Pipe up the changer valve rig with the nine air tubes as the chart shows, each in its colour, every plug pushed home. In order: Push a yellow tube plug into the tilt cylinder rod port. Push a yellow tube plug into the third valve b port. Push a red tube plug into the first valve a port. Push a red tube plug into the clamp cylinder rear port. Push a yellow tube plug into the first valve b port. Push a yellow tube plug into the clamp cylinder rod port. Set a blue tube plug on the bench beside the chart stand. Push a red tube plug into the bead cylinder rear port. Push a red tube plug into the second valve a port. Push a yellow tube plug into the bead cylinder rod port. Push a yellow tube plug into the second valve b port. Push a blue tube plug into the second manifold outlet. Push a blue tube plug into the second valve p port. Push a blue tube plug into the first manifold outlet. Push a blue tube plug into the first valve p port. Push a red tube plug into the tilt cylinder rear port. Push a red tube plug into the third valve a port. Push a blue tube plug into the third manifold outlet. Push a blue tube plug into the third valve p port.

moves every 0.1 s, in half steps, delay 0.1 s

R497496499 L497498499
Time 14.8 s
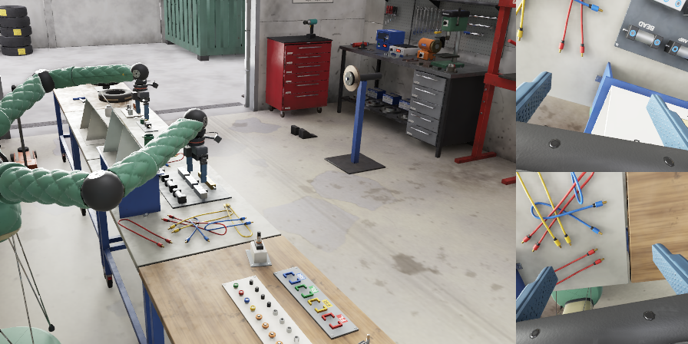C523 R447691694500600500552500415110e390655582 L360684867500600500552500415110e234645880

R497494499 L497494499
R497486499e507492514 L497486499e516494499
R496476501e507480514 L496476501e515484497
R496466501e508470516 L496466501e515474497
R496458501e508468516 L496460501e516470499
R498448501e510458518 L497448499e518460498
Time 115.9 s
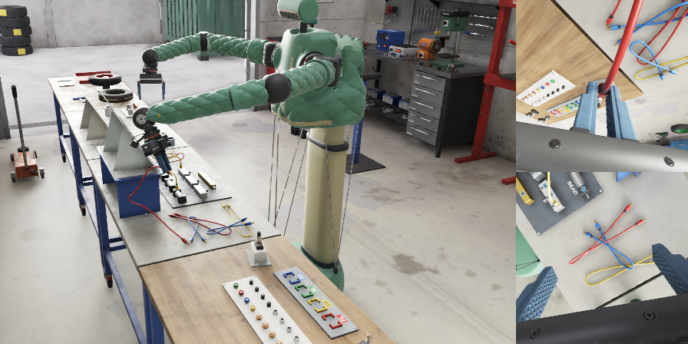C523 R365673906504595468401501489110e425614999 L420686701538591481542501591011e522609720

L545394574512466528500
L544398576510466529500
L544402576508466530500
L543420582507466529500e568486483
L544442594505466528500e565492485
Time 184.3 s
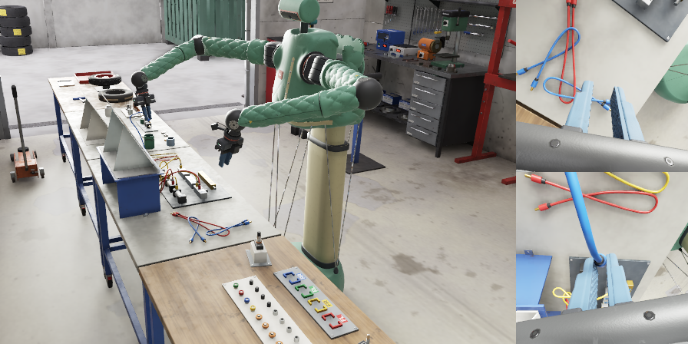C523 R357703914521596479569500572012e418619999 L469696738476594523568500573021e604610707

hold
hold
R482502476498504497500
R460506447496508493500
R437510417493510493500
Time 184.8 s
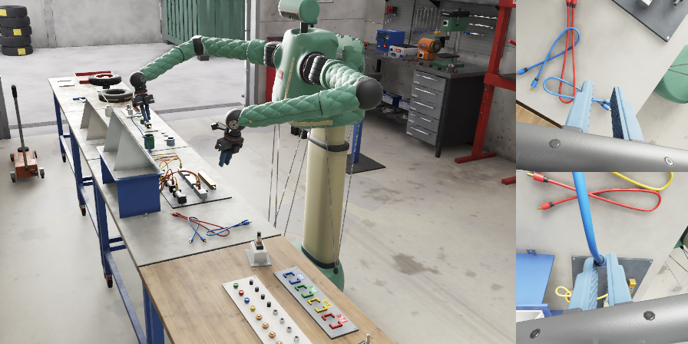C523 R355703911522595478571500571012e417619999 L469696739476594523568500573021e604610707

R427514402490512492500e442522389
R424516397489514491500e442526378
R429522401487514492500e450536379 Le482492498
R442534414486512490500e460552387
R451546424483512490500e469560393
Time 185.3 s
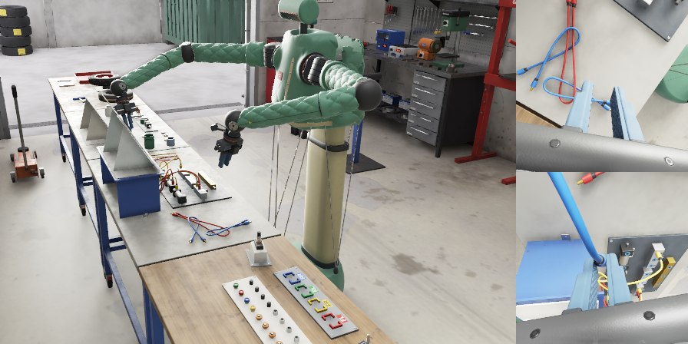C523 R336709887528590467578499563012e404625999 L469696738476594523568500573021e604610707

R462566436483512490500e476574400
R469572444482512491500e485578409
R476582446481510489500e491584407
R476578451482508491500
R482578459484508491500
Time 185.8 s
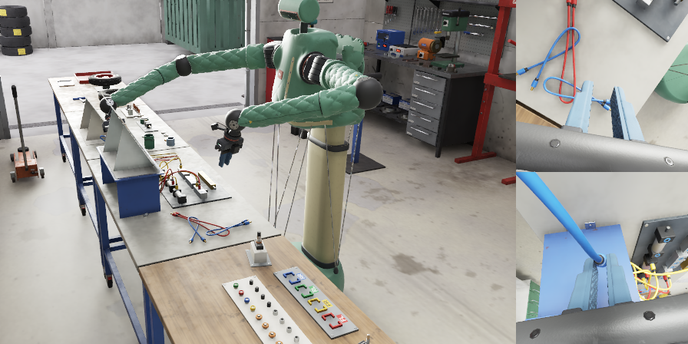C523 R327726870533581451583499555012e400640980 L469696738476594523568500573021e604609707

R487570470488506493500
R494564484493504497500
R501560494496502498500
R503558501497502499500e506546441
R502558499497502499500e508544437
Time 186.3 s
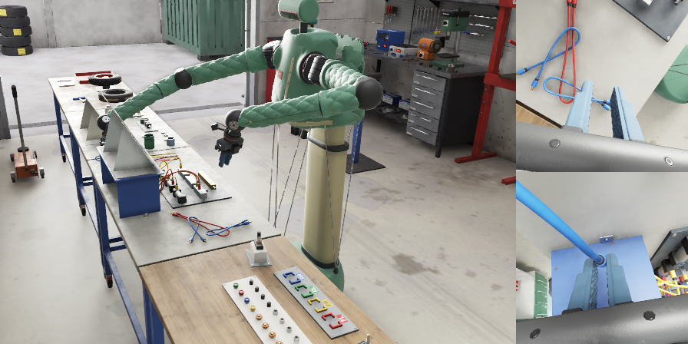C523 R324744864535575444585499552012e401656966 L469696738476594523568500573021e604609707

R502556499497502499500e509544434
R502552499
R503540501
R503528501500502500514
R501510504
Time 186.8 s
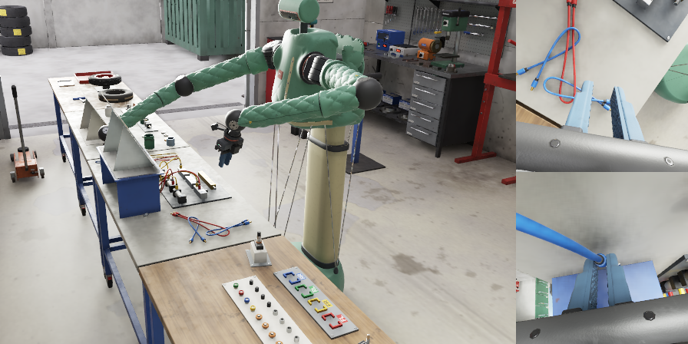C523 R324759863535574442586500551012e403665958 L469696738476594523568500573021e604609707

R500496507
R498478511
R496464515
R492454520
R492454517
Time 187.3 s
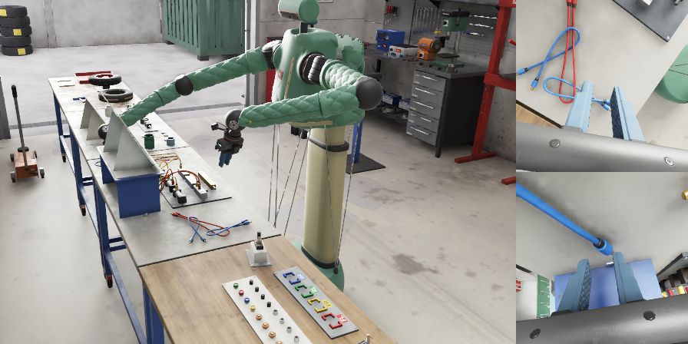C523 R323755865535574442586500551026e403663960 L469696738476594523568500573021e604609707

R496468512
R500486507
hold
hold
hold
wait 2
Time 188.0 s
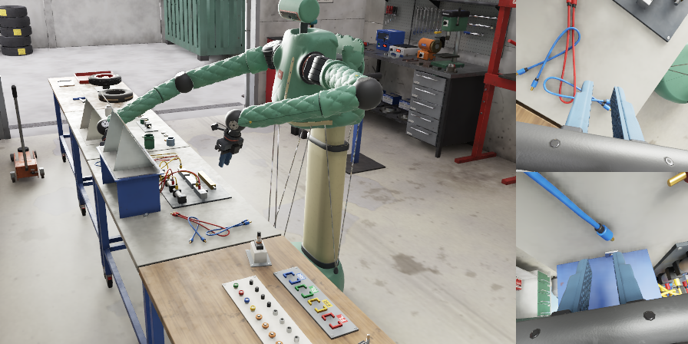C523 R322750866535574442586500551026e402660963 L469696738476594523568500573021e604609707

hold
hold
R529484519499490498500e499496498
R559470537499478498500e499484534
R585456558498470501500e502474571
R602448566498464501500e505472579
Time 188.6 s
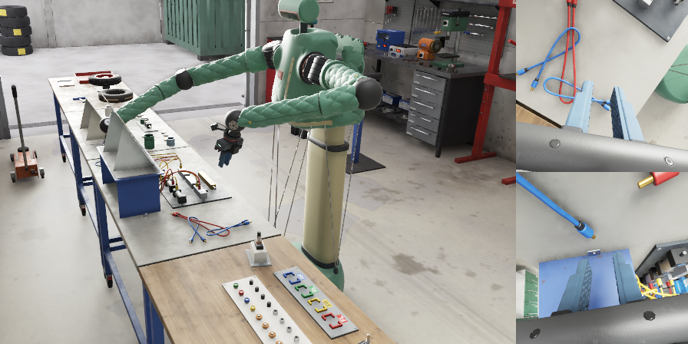C523 R330747871540574446581499559026e402658970 L469696738476594523568500573021e604609707

R610446573499462498500e510470580
R611446572499460498500e511472570
R608446572499460498500e513470566
R607446570501460497500e513468559
R606450571501458497500
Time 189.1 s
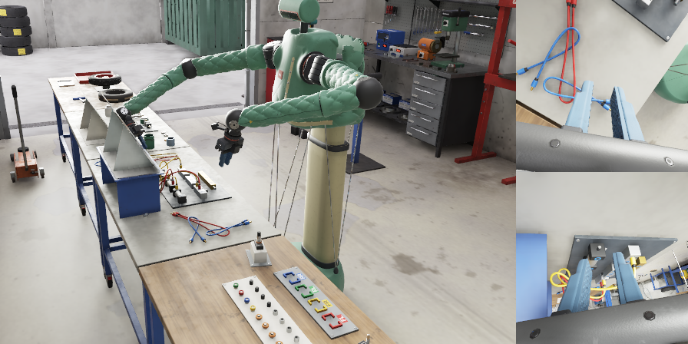C523 R360732890557573463554500584026e407645999 L469696738476594523568500573021e604609707

R595454566499456496500
R571466556499454496500
R550478546499448496500
R526490531501446497500e480496456
R510496522501442497500e474494440
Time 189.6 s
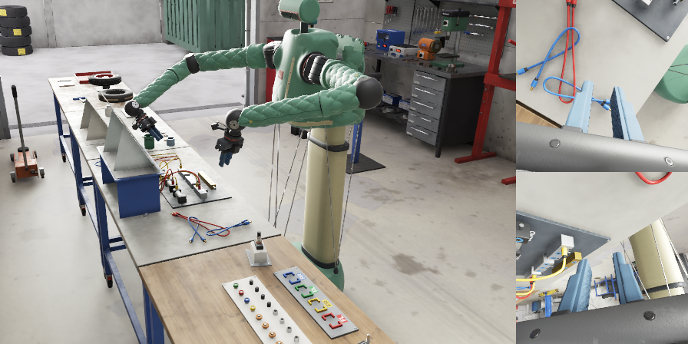C523 R376725902568572486520500598026e409642999 L469696739476594523568500573021e604609707

R502498521501442497500
R500500522501442497500
R501500523500442500500
R500500522500442500500
R498500523502442499500e480498441
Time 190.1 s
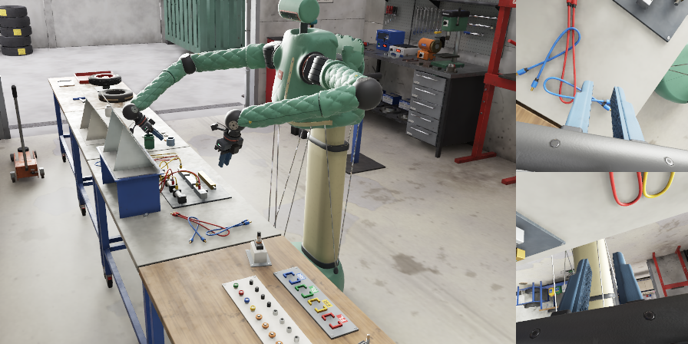C523 R376726907566571525464500593026e404640994 L469696738476594523568500573021e604609707

R496500519502442499500e478476442
R496502519502442499500e476456439
R495500518502444499500e477446441
R493500519502444499500e483458449
R493500519502442499500e487476456
